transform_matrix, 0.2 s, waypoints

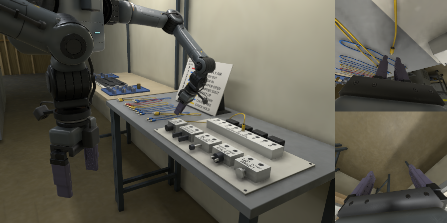R 261 -383 157, 0 0 -100, 0 100 0, 94. L 318 450 56, -48 14 -87, -29 -96 0, 22. Base. Camera 549 -805 456, -21 93 -30, 97 23 1
right matrix: -1.000 0.001 0.000 0.261 0.001 1.000 0.000 -0.383 0.000 0.000 -1.000 0.157; gripper: 0.094
left matrix: 0.831 -0.288 -0.476 0.318 -0.250 -0.958 0.143 0.450 -0.497 0.001 -0.868 0.056; gripper: 0.022
base: 0.000 0.000 0.000

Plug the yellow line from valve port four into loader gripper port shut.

right matrix: -1.000 0.000 0.000 0.261 0.000 1.000 0.000 -0.383 0.000 0.000 -1.000 0.157
left matrix: 0.833 -0.280 -0.477 0.318 -0.243 -0.960 0.139 0.450 -0.497 0.000 -0.868 0.050
